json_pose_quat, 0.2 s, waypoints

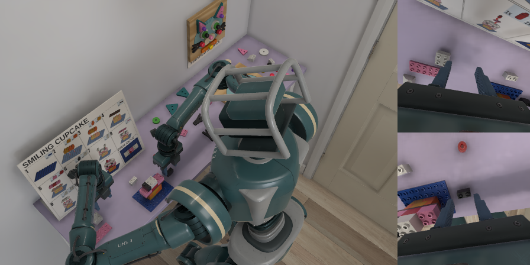R 347 41 50, 1 1 -100, 5 -100 -1, 42. L 424 299 58, -1 0 -100, 13 -99 0, 50. Base. Camera -244 543 1322, 39 -44 -81, -74 -67 0
{"right": {"position": [0.347, 0.041, 0.050], "rotation": [0.003, -1.000, -0.025, -0.003], "gripper": 0.042}, "left": {"position": [0.424, 0.299, 0.058], "rotation": [0.001, -0.998, -0.064, 0.004], "gripper": 0.050}, "base": [0.000, 0.000, 0.000]}

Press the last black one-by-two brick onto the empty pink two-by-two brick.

{"left": {"rotation": [0.002, -0.998, -0.062, 0.003]}}
